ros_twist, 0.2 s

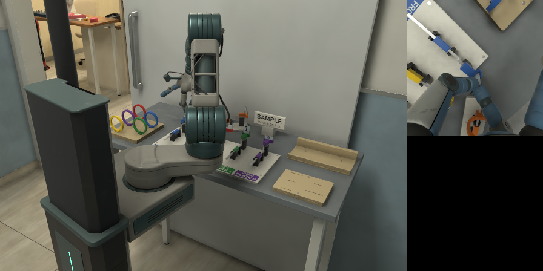R 451 208 108, 0 17 -98, 99 16 3, 0, tips 0 -6 157, 124 0 137, 0 8 157, -125 0 136. Base. Camera -541 -725 682, 68 58 -45, 65 -76 1

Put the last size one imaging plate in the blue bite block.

twist: {linear: {x: 0.000, y: -0.001, z: -0.009}, angular: {x: -0.02, y: -0.02, z: 0.00}}
gripper: {position: 0.000}
thumb: {thumb_x: 0.000, thumb_y: 0.000, thumb_z: 0.000}
index: {index_x: 0.000, index_y: 0.000, index_z: 0.000}
middle: {middle_x: 0.000, middle_y: 0.000, middle_z: 0.000}
ring: {ring_x: 0.000, ring_y: 0.000, ring_z: 0.000}
cmd_vel: {linear: {x: 0.000, y: 0.000}, angular: {z: 0.00}}
